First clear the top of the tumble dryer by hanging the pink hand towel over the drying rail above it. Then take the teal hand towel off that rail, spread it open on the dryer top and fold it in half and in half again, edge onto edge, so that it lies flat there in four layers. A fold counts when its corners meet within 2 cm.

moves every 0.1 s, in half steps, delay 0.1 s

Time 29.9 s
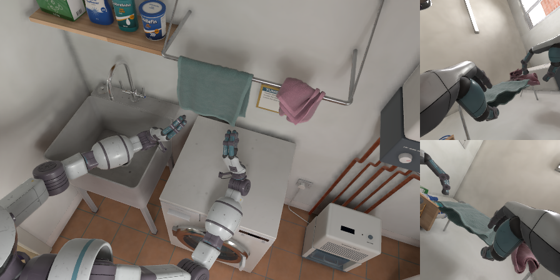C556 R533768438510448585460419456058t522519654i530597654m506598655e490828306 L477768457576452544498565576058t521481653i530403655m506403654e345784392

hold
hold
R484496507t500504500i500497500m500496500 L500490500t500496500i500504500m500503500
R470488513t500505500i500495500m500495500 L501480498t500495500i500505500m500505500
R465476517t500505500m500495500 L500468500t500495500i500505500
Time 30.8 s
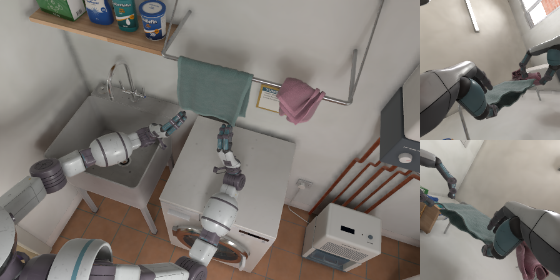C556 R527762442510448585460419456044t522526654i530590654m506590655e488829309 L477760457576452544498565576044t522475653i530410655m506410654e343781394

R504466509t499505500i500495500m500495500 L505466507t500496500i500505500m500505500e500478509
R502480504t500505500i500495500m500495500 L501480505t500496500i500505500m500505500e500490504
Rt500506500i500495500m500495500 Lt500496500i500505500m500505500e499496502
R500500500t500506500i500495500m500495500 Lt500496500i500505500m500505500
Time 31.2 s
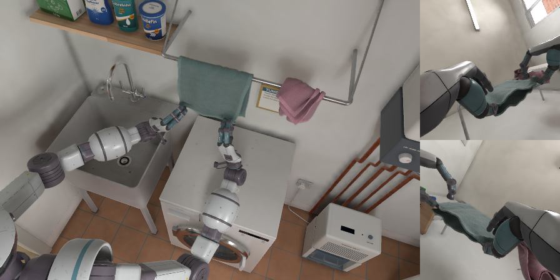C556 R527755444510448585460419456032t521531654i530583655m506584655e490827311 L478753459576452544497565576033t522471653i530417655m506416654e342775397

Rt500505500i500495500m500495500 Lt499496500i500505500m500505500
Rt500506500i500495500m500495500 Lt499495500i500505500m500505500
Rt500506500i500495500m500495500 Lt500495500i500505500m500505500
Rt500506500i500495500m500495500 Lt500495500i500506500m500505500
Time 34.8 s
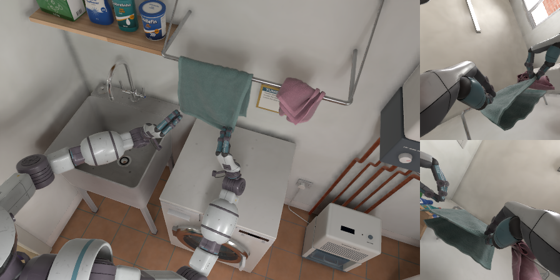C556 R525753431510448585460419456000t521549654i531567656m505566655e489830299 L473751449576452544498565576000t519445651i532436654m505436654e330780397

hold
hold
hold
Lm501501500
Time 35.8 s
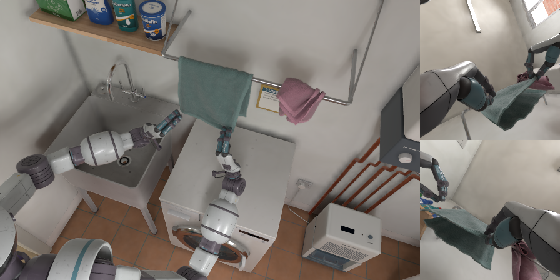C556 R525753431510448585460419456000t521549654i531567656m505566655e489830299 L473751449576452544498565576000t519448651i531435655m505435655e330780397

hold
Lm501501500
Lm501502500
hold
L500510500t502501501i500499500m500499500
L499526497t501514502i501488502m500492500
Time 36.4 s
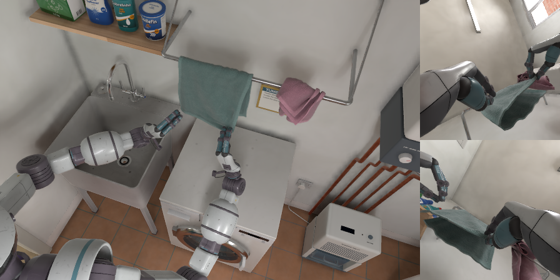C556 R525753431510448585460419456000t521549654i531567656m505566655e489830299 L473751449576452544498565576000t519448651i532435655m506436655e330780397

L500542496t502524502i502473502m500471503
L503550495t501529501i500466501m500470500
L507550499t500523500i498478499
L516542512i497491498m500491498
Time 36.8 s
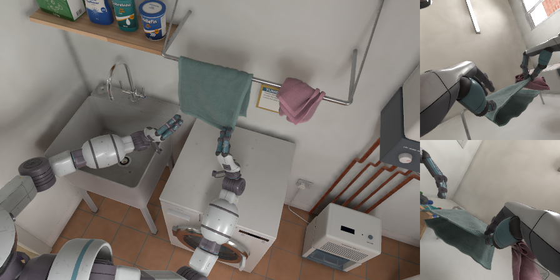C556 R525753431510448585460419456000t521549654i531567656m505566655e489830299 L473759448576452544498565576037t521469653i533411657m506412657e331784395

L522520522t500505500
L525494528t501501500i499501499
L520468525
L513454517
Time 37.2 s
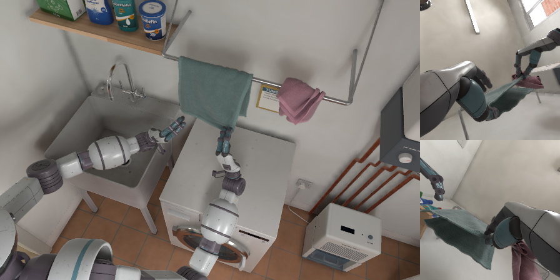C556 R525753431510448585460419456000t521549654i531567656m505566655e489830299 L477764452576451543498565576058t521482653i530402655m506403655e340784394

L505452512
L501456507e494478510
R499500502 L500470504e493484508
L501484503e497492505
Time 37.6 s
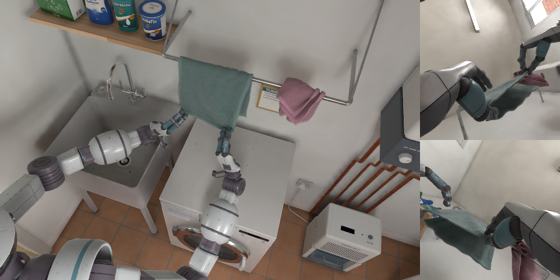C556 R525753431510448585460419456000t521549654i531567656m505566655e489830299 L479754455576452543498565576058t521481653i530403655m506403655e341779396

Le499500502
hold
hold
hold
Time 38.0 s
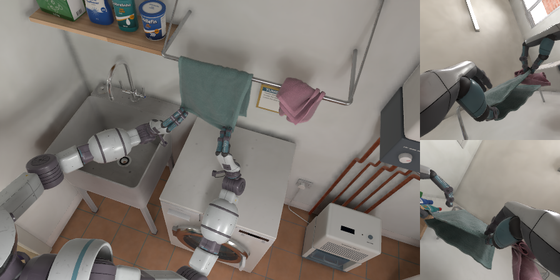C556 R525753432510448585460419456000t521549654i531567656m505566655e489830299 L479752456576452544497565576058t521481653i530403655m506403655e340778396

hold
hold
hold
Lt500499500m500501500
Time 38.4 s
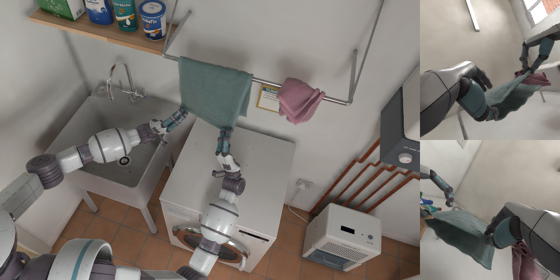C556 R525753432510448585460419456000t521549654i531567656m505566655e489830299 L479752455576452544497565576058t521481653i530403655m506403655e341778396

Lt500495500i500504500m500505500
Li500505500
Lt500495500i500505500m500505500
Lt500496500i500505500m500506500
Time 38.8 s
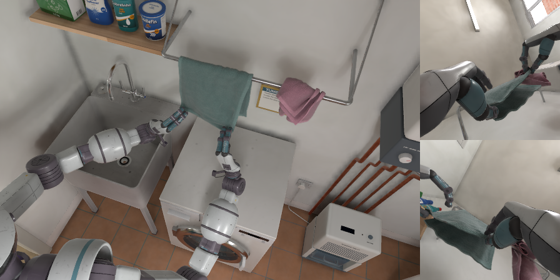C556 R525753432510448585460419456000t521549654i531567656m505566655e489830299 L479752455576452544498565576051t521478653i530406655m506407655e341778396

Lt500496500i500505500m500506500
Lt500496500i500505500m500506500
Lt500496500i500505500m500506500
Lt500496500i500505500m500506500
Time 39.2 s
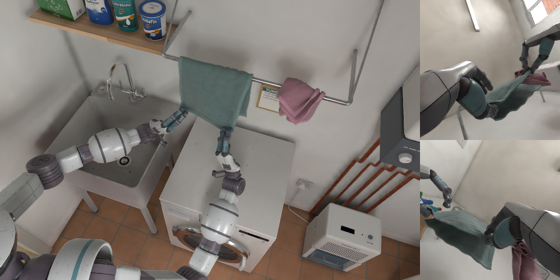C556 R525753432510448585460419456000t521549654i531567656m505566655e489830299 L479752455576452544498565576040t521473653i530412655m506414655e341778396

Lt500496500i500505500m500506500
Lt500496500i500505500m500506500
Lt500495500i500505500m500506500
Lt500495500i500505500m500506500
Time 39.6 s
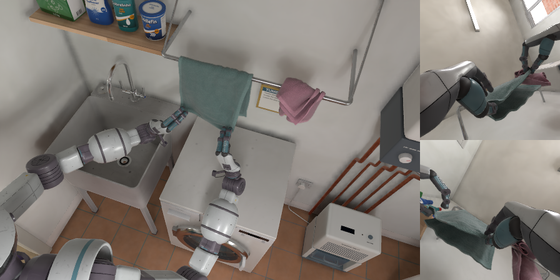C556 R525753432510448585460419456000t521549654i531567656m505566655e489830299 L479752455576452544498565576029t522469653i530418655m506421655e341778396

Lt500495500i500505500m500506500
Lt500495500i500505500m500506500
Lt500495500i500505500m500506500
Lt500495500i500505500m500506500
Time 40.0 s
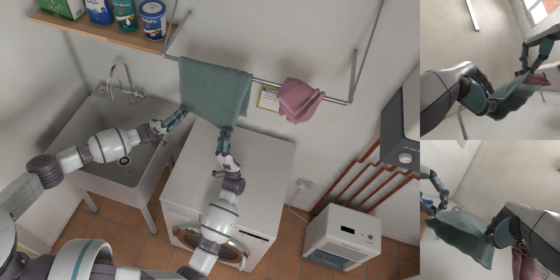C556 R525753432510448585460419456000t521549654i531567656m505566655e489830299 L479752455576452544498565576016t522463653i530424655m506429655e341778396

Lt500495500i500505500m500506500
Lt499495500i500505500m500506500
Lt499495500i500506500m500506499
Lt500495500i500506500
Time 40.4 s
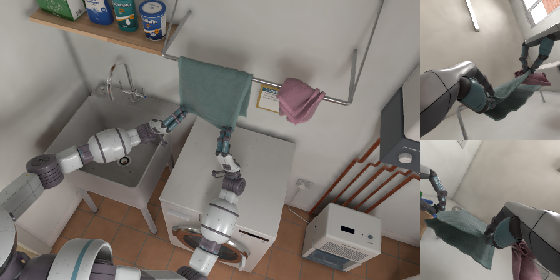C556 R525753432510448585460419456000t521549654i531567656m505566655e489830299 L479752455576452544498565576003t522457653i530430655m506436655e341778396

Lt500494500i500506500
Lt500493499i500506499
Lt500494499
Lt501489497i500508497m501504498
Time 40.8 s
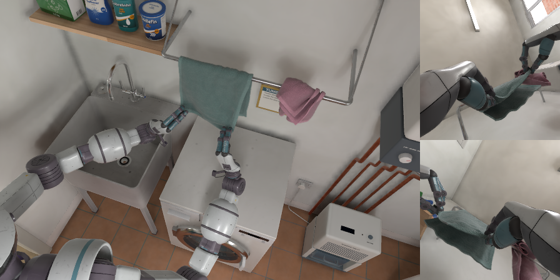C556 R525753432510448585460419456000t521549654i531567656m505566655e489830299 L479752455576452544498565576000t521454654i530435656m505438655e341778396

Lt502479493i499514495m501507497
Lt503470488i499520491m501510494
Lt503470488
Lm501509495
hold
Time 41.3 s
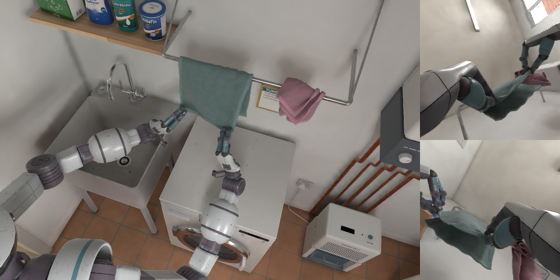C556 R525753432510448585460419456000t521549654i531567656m505566655e489830299 L479752455576452544498565576000t519454654i525438654m505439655e341778396

hold
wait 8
L494500490
L486498476e468504505
L482498471e460502505
